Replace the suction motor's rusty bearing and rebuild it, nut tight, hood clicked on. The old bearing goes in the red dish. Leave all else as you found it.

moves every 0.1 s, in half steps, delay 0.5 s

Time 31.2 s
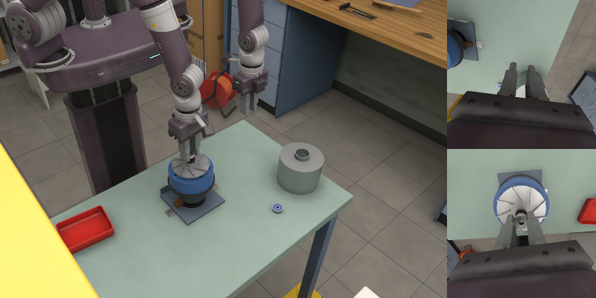C541 R480675445500600500438500422025e449556456 L520669488501600500577500564021e504545502

hold
R497500500500546500500
R497500500500594500500
R497498500500614500500
R499498502500614500500
R499498502499616502500
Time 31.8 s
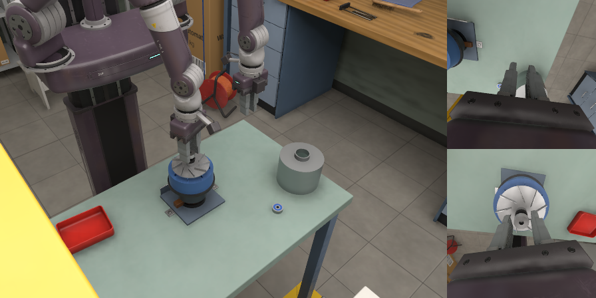C541 R480675445499600500448500415036e449556456 L520669488501600500577500564021e504545502

R497500500499616502500
R497498500498616499500
R497498500498616499500
R497498500500614500500
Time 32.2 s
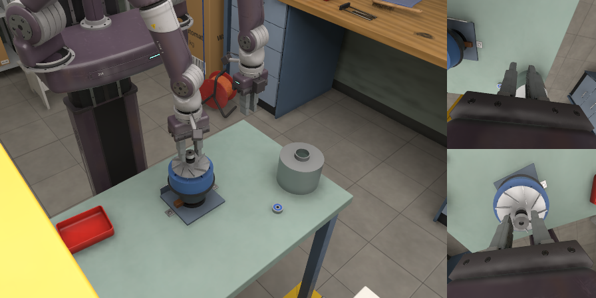C541 R480675445500600501408500462036e449556456 L520669488501600500577500564021e504545502

R497500500500614500500
R499500502499616502500
R499498502499616502500
R497498500500616500500
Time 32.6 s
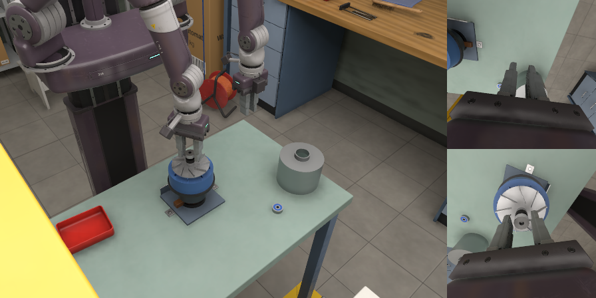C541 R480675445500600500410500544036e449556455 L521669488501600500577500564021e504545502

R497498500500616500500
R497498500500616500500
R497498500498614499500
R497498500498616499500
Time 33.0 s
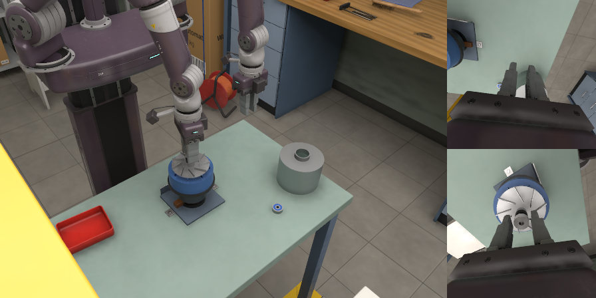C541 R480675445500600500472500596036e449556456 L520669488501600500577500564021e504545502

R497498500500616500500
R497498500500616500500
R497500500500614500500
R499500502500614500500
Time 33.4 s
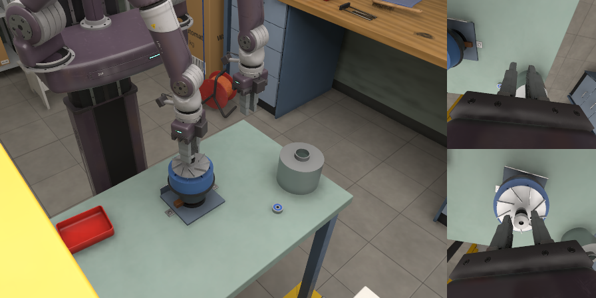C541 R480675445500600500552500585036e449556456 L520669488501600500577500564021e504545502

R497498500500616500500
R496498502497616500500
R496498502497616500500
R497498500500616500500
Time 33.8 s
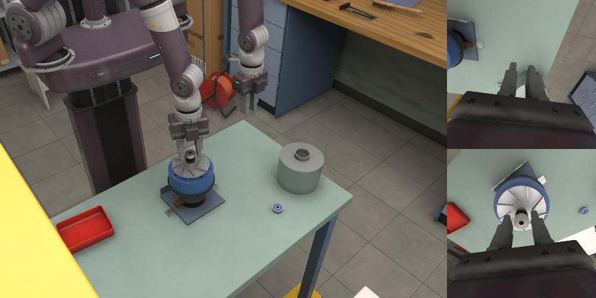C541 R480675445500600500598500518036e449556456 L520669488501600500577500564021e504545502

R497498500500616500500
R497498500500614500500
R497498500498606499500
R497498500498568499500
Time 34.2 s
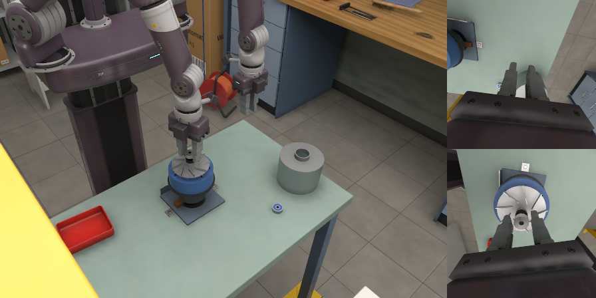C541 R480675445500600499580500439036e449556456 L520669488501600500577500564021e504545502

R499498502500526500500
R499498502500504500500
R497500500500500500464
hold
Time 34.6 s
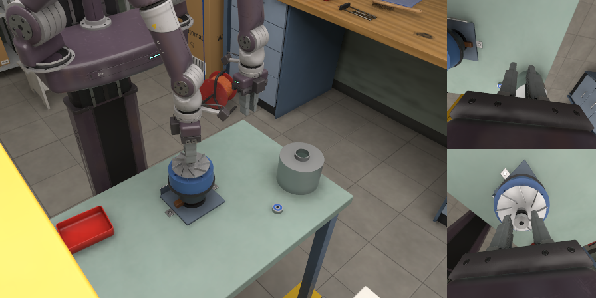C541 R480675445499600500509500400036e449556456 L520669488501600500577500564021e504545502

R497498500
hold
R497498500500492500500
R497498500500454500500
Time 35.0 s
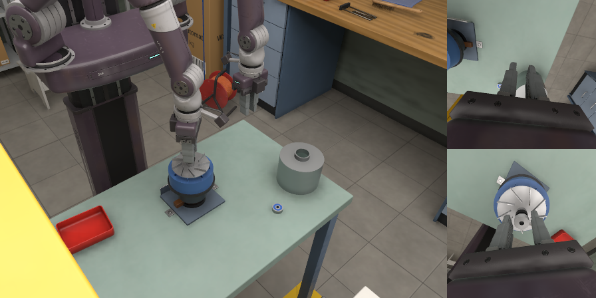C541 R480675445500600500488500401036e449556456 L520669488501600500577500564021e504545502

R497498500500412500500
R497498500500388500500
R497498500500384500500
R497498500500386500500
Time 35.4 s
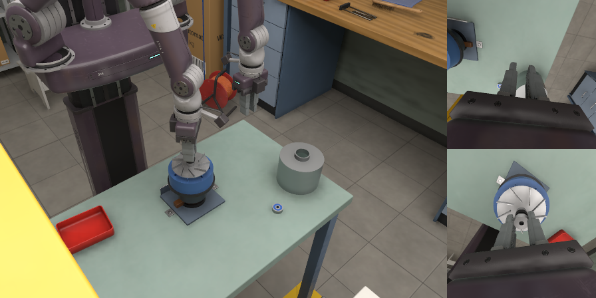C541 R480675445500600500489500401025e449556456 L520669488501600500577500564021e504545502

R497498500501384498500
R499498502503384500500
R499498502502386501500
R497498500500384500500
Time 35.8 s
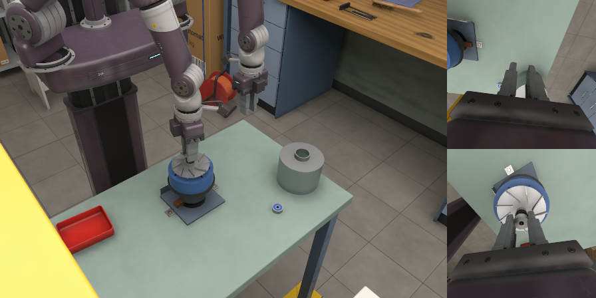C541 R480675445500600499549500413025e449556456 L520669488501600500577500564021e504545502

R497498500500384500500
R497498500502384501500
R499498502502384501500
R499498502500384500500
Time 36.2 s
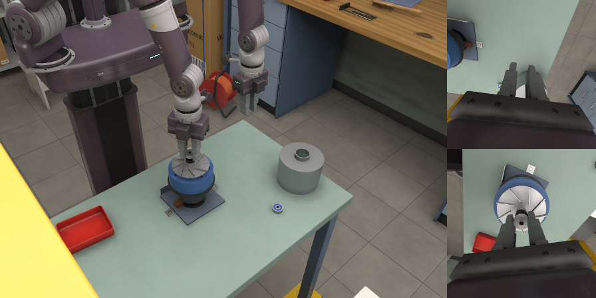C541 R480675445500600500597500478025e448556456 L520669488501600500577500564021e504545502

R499498502500384500500
R497498500500384500500
R497498500500384500500
R497498500500386500500
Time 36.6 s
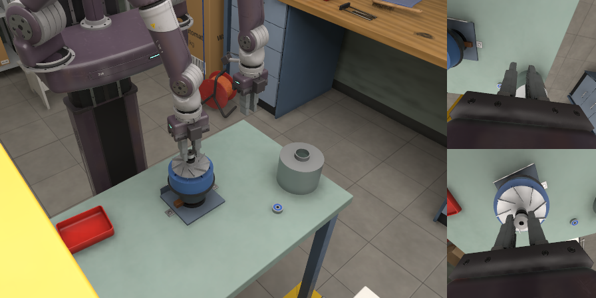C541 R480675445500600500582500557025e448556456 L521669488501600500577500564021e504545502

R499498502503386500500
R499498502503384500500
R497498500501384498500
R497498500500384500500
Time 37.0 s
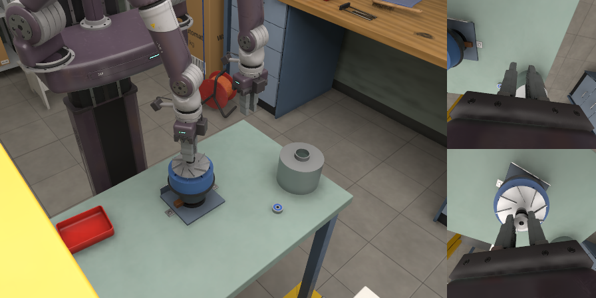C541 R480675445500600500512500599025e448556456 L520669488501600500577500564021e504545502

R497498500500384500500
R497498500500384500500
R497498500502386501500
R497498500502384501500
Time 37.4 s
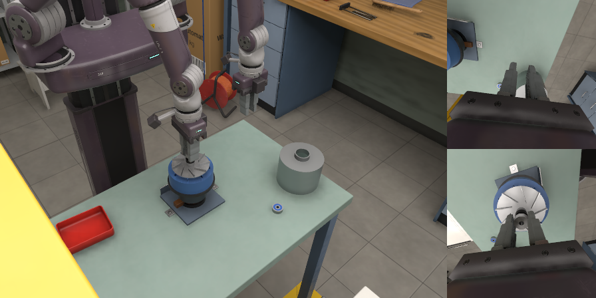C541 R480675445500600500435500576025e448556456 L520669488501600500577500564021e504545502

R497498500502384501500
R497498500502384501500
R497498500500392500511
R497498500500432500500
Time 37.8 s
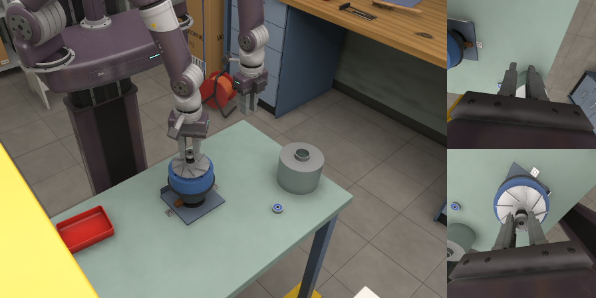C541 R480675445500600500400500502025e448556456 L520669488501600500577500564021e504545502

R497498500500474500500
hold
hold
hold
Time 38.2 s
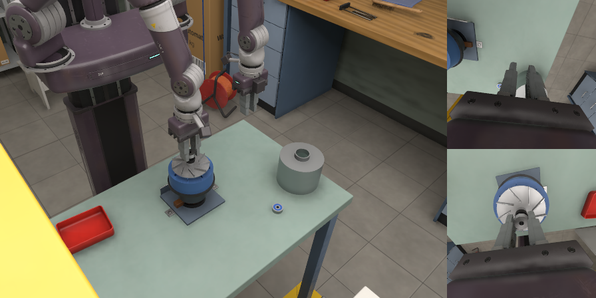C541 R480675445499600500431500427025e448556456 L520669488501600500577500564021e504545502

R497498500500540500500
R497498503500582500500
R499498502500600500500
R497498500500602500500
R497498500500602500500
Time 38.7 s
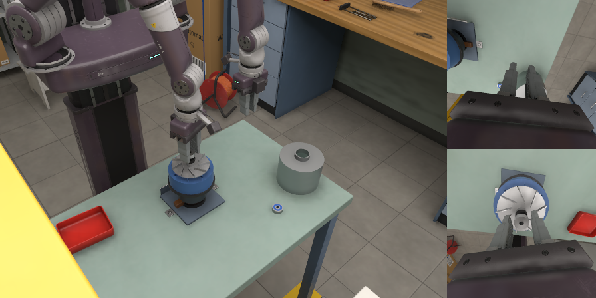C541 R480675445500600500448500415036e448556456 L520669488501600500577500564021e504545502

R497498500500602500500
R497498500497600500500
R497498500497600500500
R497498503500600500500
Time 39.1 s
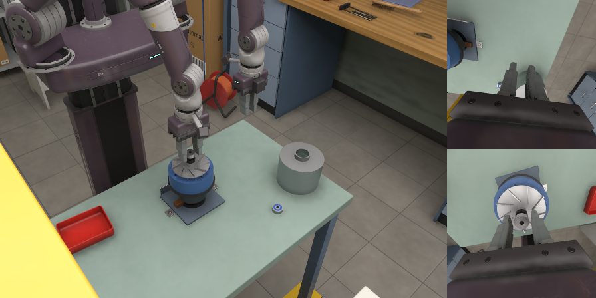C541 R480675445499600500415500447036e448556456 L520669488501600500577500564021e504545502

R499498502500602500500
R497500500500602500500
R497500500500602500500
R497498500500602500500
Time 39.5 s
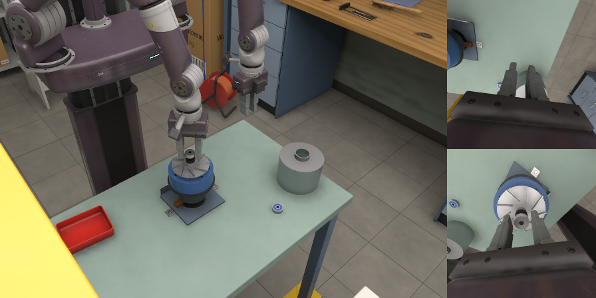C541 R480675445500600500402500518036e448556456 L520669488501600500577500564021e504545502

R497498500500600500500
R497498500500600500500
R497498500500594500500
R497498500500560500500
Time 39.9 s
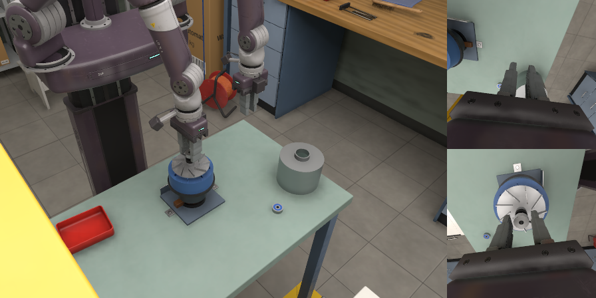C541 R480675445500600500439500579036e448556456 L520669488501600500577500564021e504545502

R497498500500524500500
hold
R497498500500500500464
hold
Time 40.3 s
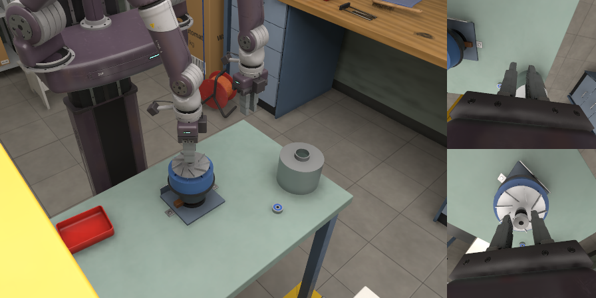C541 R480675445501600501507499600036e448556456 L520669488501600500577500564021e504545502

hold
hold
R499498502500492500500
R499498502500458500500
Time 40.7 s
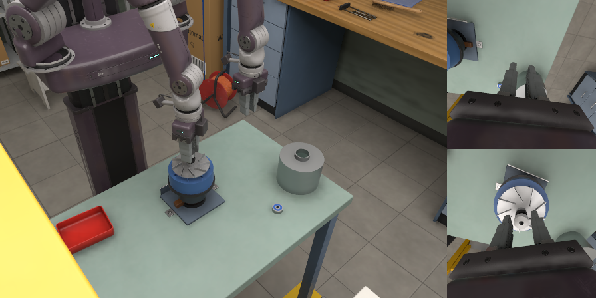C541 R480675445500600500534499594036e448556456 L520669488501600500577500564021e504545502

R499498502500422500500
R499498502500404500500
R497496503500400500500
R497496503501398498500
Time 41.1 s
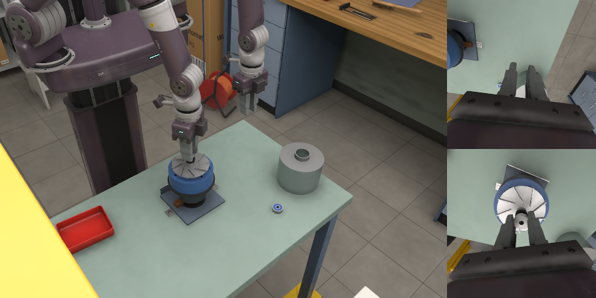C541 R480675445500600500534499594025e448556456 L520669488501600500577500564021e504545502

R497496503501398498500
R497496503500400500500
R497496503500400500500
R497496503500398500500
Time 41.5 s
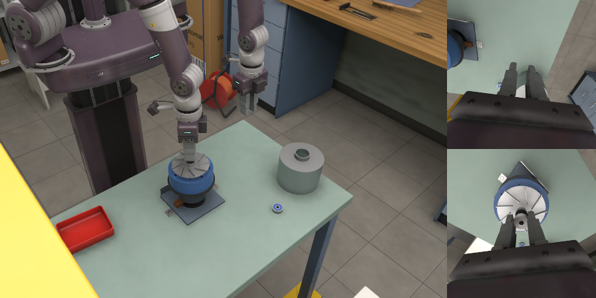C541 R480675445500600500488500599025e448556456 L520669488501600500577500564021e504545502

R497496503502398501500
R497496503503400500500
R496496502503400500500
R497496500500398500500
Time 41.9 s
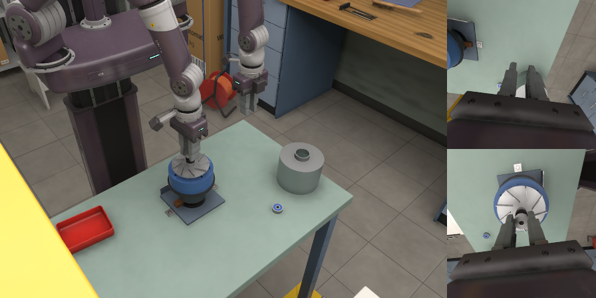C541 R480675445500600500425500566025e448556456 L520669488501600500577500564021e504545502

R497494500500398500500
R499494502501400498500
R499494502501406498500
R497498500500440500500
